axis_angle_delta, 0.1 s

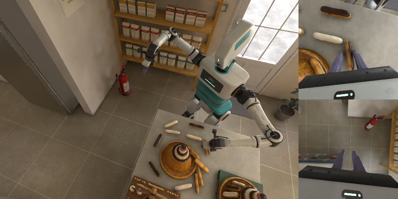R 503 -364 314, 13 -22 -97, -87 -50 0, 32. L 389 305 20, -14 -23 -96, -87 50 1, 42. Base. Camera 989 447 1276, -31 -48 -82, -83 55 -1

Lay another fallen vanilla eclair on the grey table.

right position: 0.0 0.0 0.0
left position: 0.5 -0.2 0.1; rotation: -0.03 -0.97 0.25 0.2
base: 0.0 0.0 0.0
